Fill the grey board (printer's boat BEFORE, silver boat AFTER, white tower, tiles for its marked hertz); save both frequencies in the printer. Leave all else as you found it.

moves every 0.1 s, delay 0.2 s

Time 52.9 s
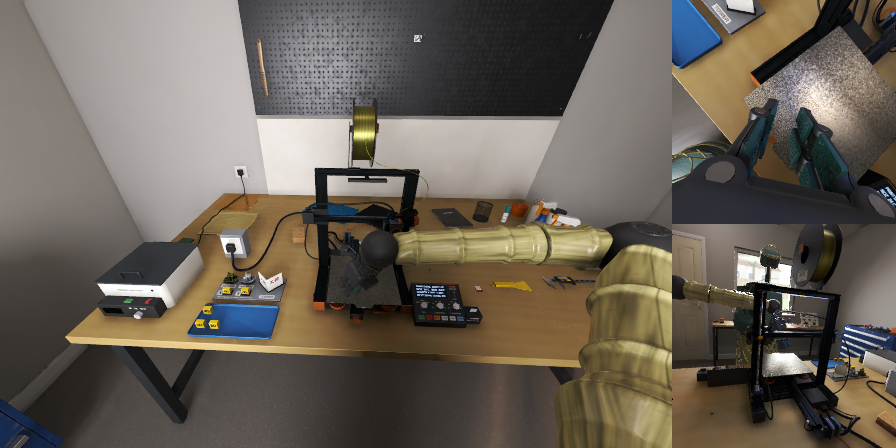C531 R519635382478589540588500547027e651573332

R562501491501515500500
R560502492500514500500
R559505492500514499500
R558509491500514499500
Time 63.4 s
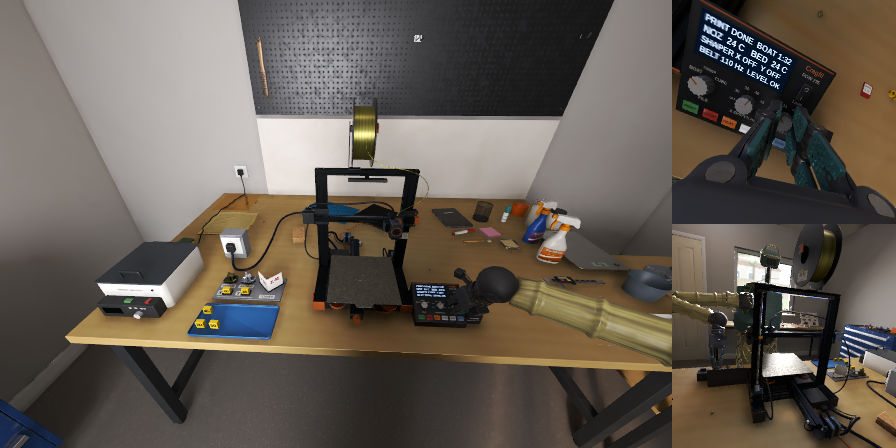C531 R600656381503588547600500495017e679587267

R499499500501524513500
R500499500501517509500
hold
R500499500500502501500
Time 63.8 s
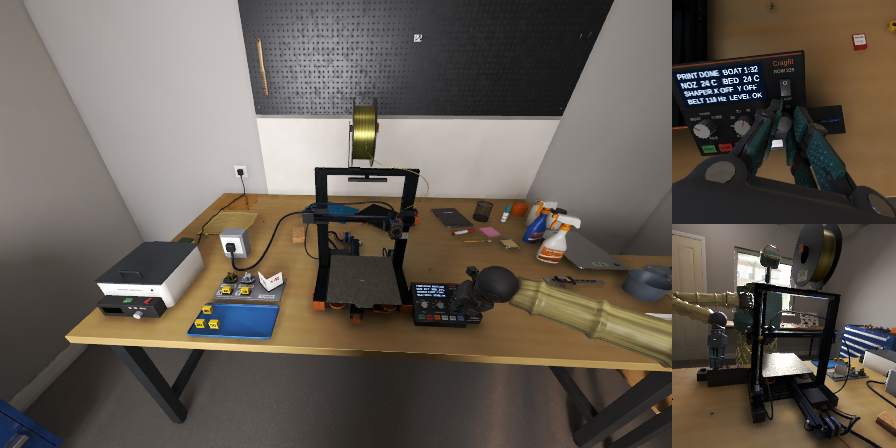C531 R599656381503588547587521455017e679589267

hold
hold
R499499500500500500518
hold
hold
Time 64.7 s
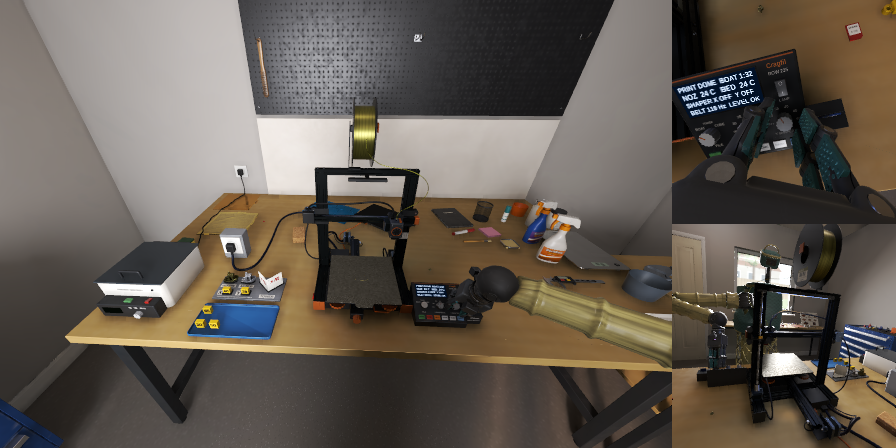C531 R599656381503588547584523451035e679589267

R501491490500491495500
R501497488500484491500
R502503487500478488500
R504505486499475487500
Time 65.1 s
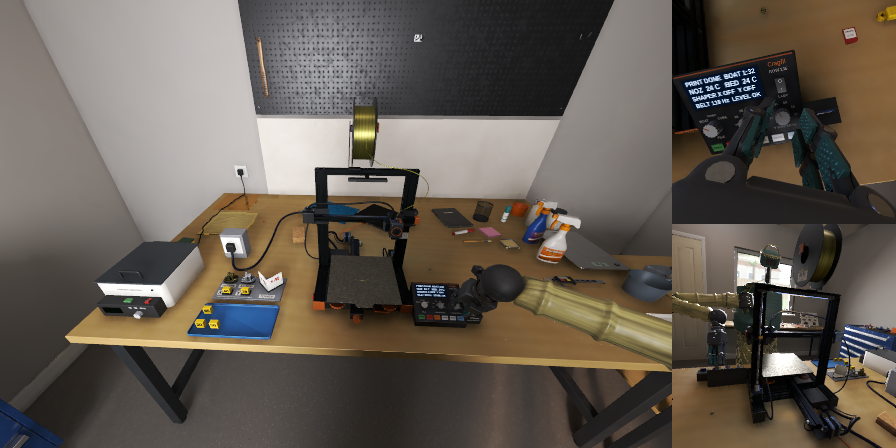C531 R600653378503588547589519459035e679590262

R503504488499479489500e502495487
R502502491500485492500e500494492
R501501495500492495500
hold
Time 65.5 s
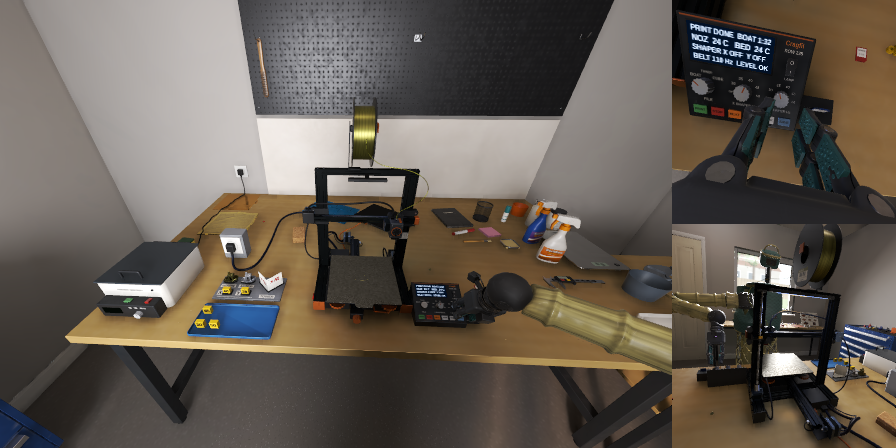C531 R601655373503588547599503489035e680588257

hold
hold
R502506495500500500473
R504513490
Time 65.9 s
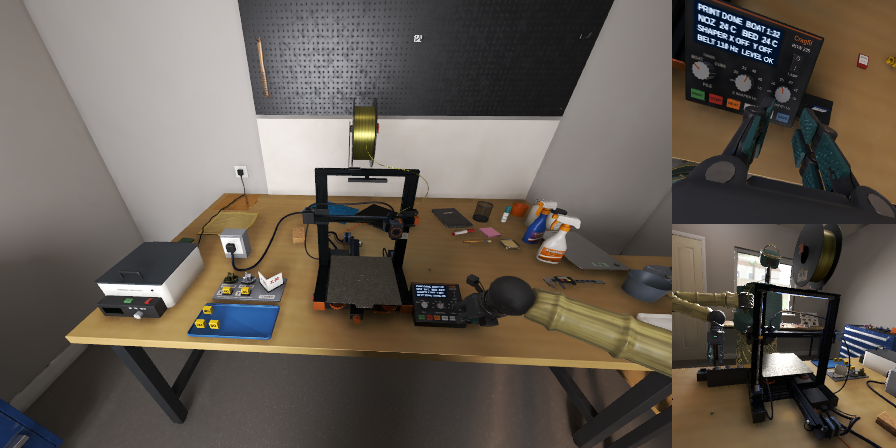C531 R602655372503588547600500494035e680588256

R504516492
R503516498
R501514503
R500510504
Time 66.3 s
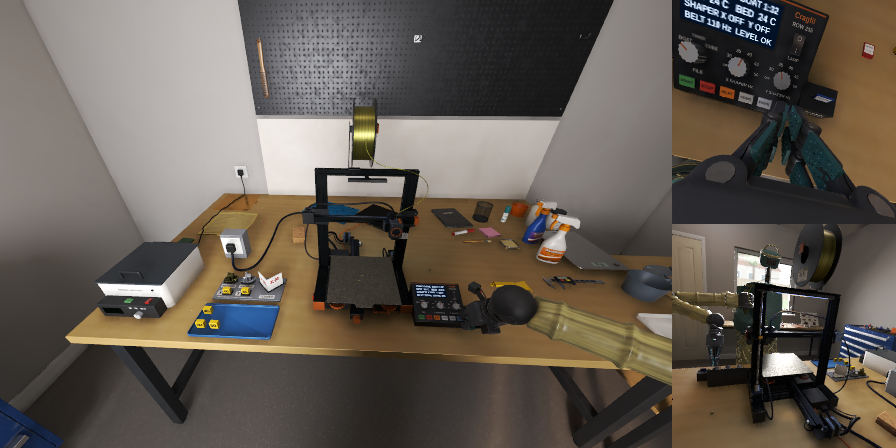C531 R603662370503588548600500494006e680588254

R500507503
R500507503
hold
R501504502
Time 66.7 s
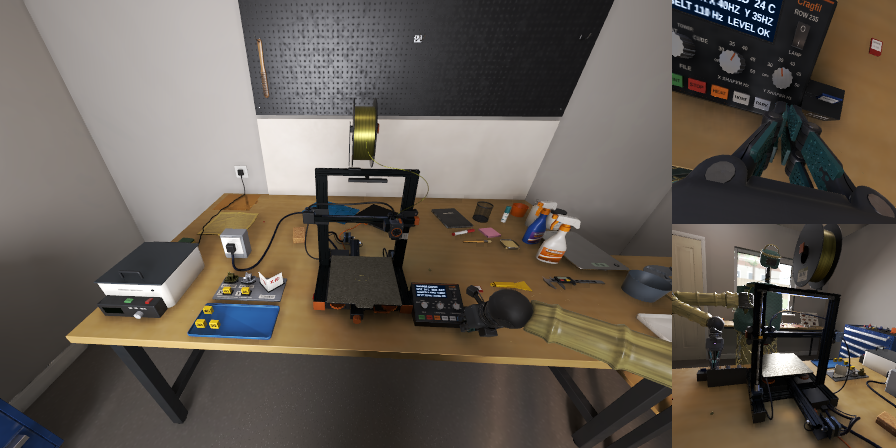C531 R603665371503588548600500494006e680588256

R501500500
R501495497
R500490495
R500488494
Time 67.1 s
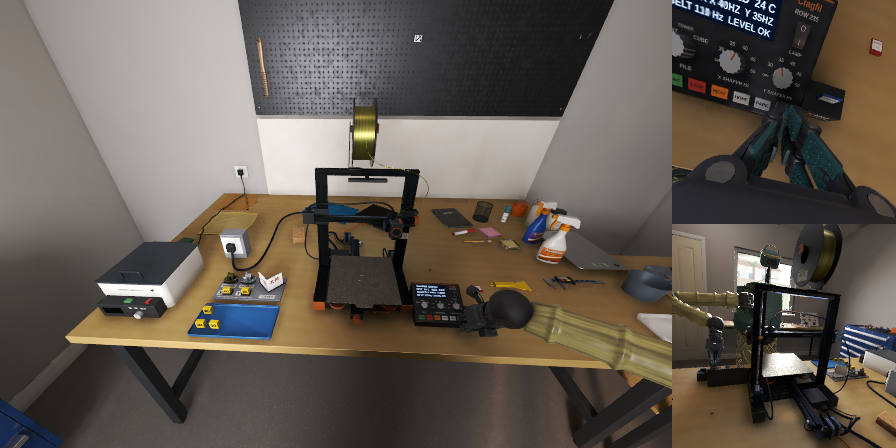C531 R603664370503588548600500494006e680588254

R499492496
hold
hold
hold
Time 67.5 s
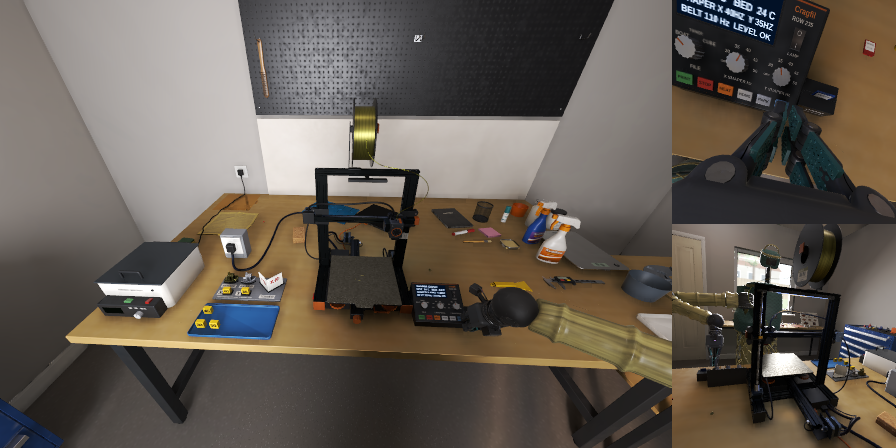C531 R603661369503588548600500494006e680589253

R495492498500500500540
R489484497500500500540
R484479498500500500540
R482477501500500500540
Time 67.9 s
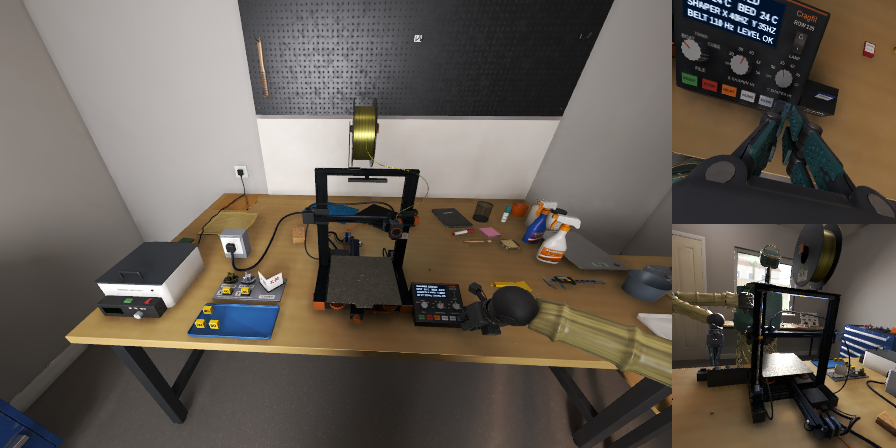C531 R601658368503588548600500494027e680589253

R479474504499500500520
R476472507
R474472509
R475472509
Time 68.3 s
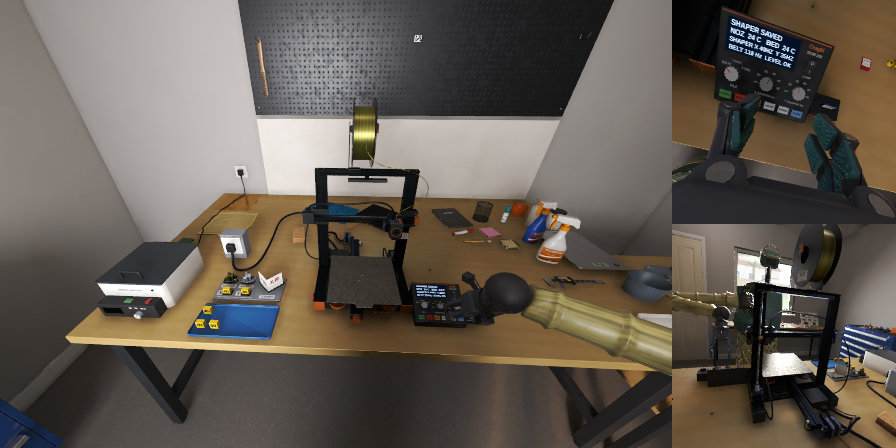C531 R593647370503588547600500494070e679589262

R482478507
R489485504
R495492501
hold
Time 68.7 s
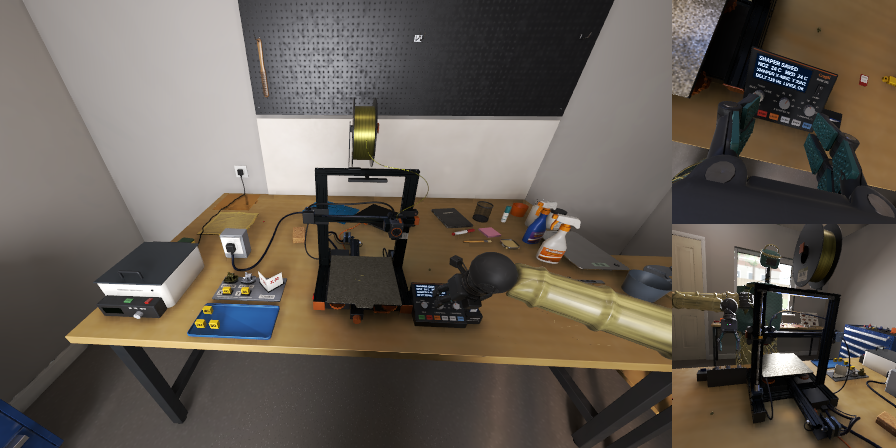C531 R585637373503588547600500494070e678587272

hold
hold
hold
hold
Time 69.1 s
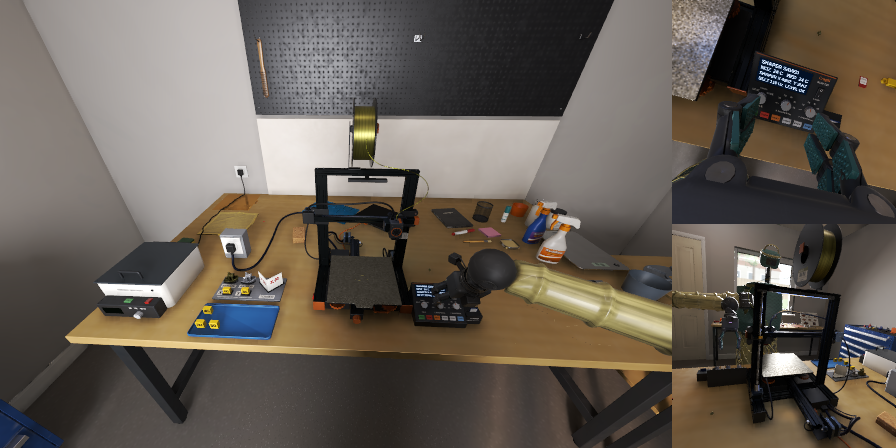C531 R585637373503588547600500494070e678587272

hold
hold
hold
hold
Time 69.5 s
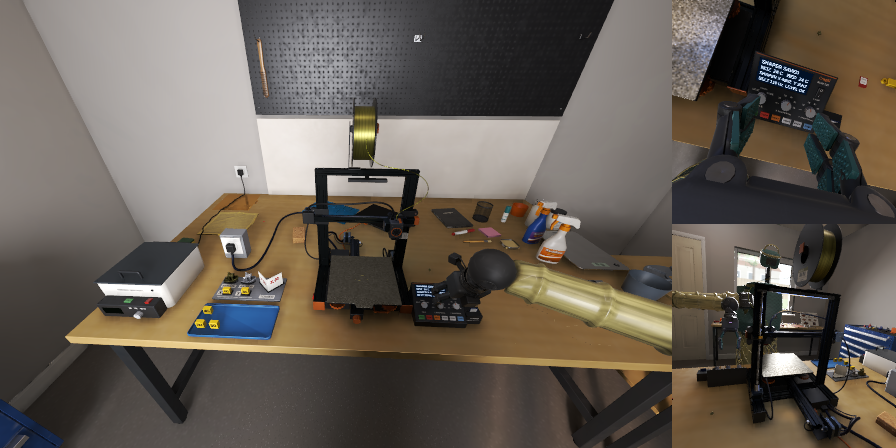C531 R585637373503588547600500494070e678587272

done
